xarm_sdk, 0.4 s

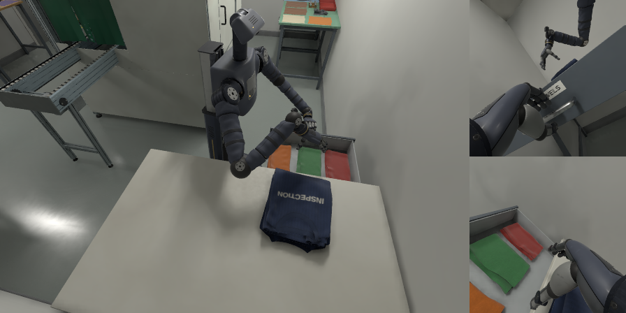R 502 -160 944, 8 3 -100, 94 34 9, 96, tips 15 -13 123, 21 105 124, 4 106 126, -13 107 122, -28 103 103. L 462 177 729, 22 -80 -56, -15 54 -83, 36, tips 15 -21 124, 21 -72 125, 4 -73 125, -12 -73 122, -28 -75 109. Base. Camera 463 -1023 1767, -26 60 -75, 92 39 -1
right.set_servo_cartesian([502.4, -160.4, 943.8, 174.9, 0.2, 110.1])
right.set_gripper_position(850)
right.move_thumb(14.8, -12.7, 122.8)
right.move_index(21.2, 105.5, 124.3)
right.move_middle(4.0, 106.1, 125.7)
right.move_ring(-12.7, 106.9, 121.7)
right.move_little(-27.6, 103.2, 102.8)
left.set_servo_cartesian([462.1, 177.3, 728.9, -124.2, -0.2, -164.8])
left.set_gripper_position(323)
left.move_thumb(14.9, -21.2, 124.4)
left.move_index(21.0, -72.4, 124.9)
left.move_middle(3.9, -72.9, 125.4)
left.move_ring(-12.4, -73.1, 121.6)
left.move_little(-27.9, -75.2, 109.0)
base.move(0.0, 0.0, 0.0)

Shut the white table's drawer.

right.set_servo_cartesian([502.7, -160.6, 943.8, 174.9, 0.2, 110.1])
right.move_thumb(14.8, -12.7, 123.0)
right.move_index(21.1, 105.2, 124.6)
right.move_middle(4.1, 106.3, 125.7)
right.move_ring(-12.6, 107.3, 121.8)
right.move_little(-27.9, 104.8, 101.8)
left.set_servo_cartesian([466.6, 164.7, 719.9, -124.3, -0.1, -164.7])
left.set_gripper_position(324)
left.move_thumb(15.1, -20.6, 124.0)
left.move_index(21.0, -72.3, 124.9)
left.move_middle(4.0, -73.3, 125.5)
left.move_ring(-12.7, -72.2, 121.9)
left.move_little(-27.8, -75.2, 109.0)
base.move(0.1, 0.0, 0.0)
